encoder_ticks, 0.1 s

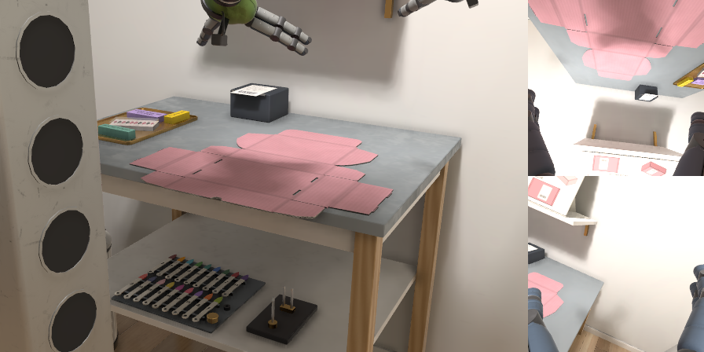R joints 35 -2 96 66 -85 -9, 583 -336 1127, 97 16 -16, 21 -88 43, 126, tips 0 -103 126, 12 100 130, -12 100 130. L joints -51 -1 91 -55 -99 -23, 474 2 1012, 72 -1 -70, -4 100 -4, 126, tips 0 104 126, 12 -102 129, -12 -102 129. Torso joints 845. Base. Camera -512 -556 1170, 83 45 -34, 48 -88 2
2450,2021,3136,2801,1076,1944,126,0,-103,126,12,100,130,-12,100,130,1470,2033,3081,1419,922,1785,126,0,104,126,12,-102,129,-12,-102,129,845,0,0,2048

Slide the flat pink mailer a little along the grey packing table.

2449,2022,3133,2801,1078,1942,126,0,-103,127,12,102,129,-12,102,129,1470,2034,3076,1420,925,1788,126,0,103,126,12,-102,129,-12,-102,129,836,0,0,2048
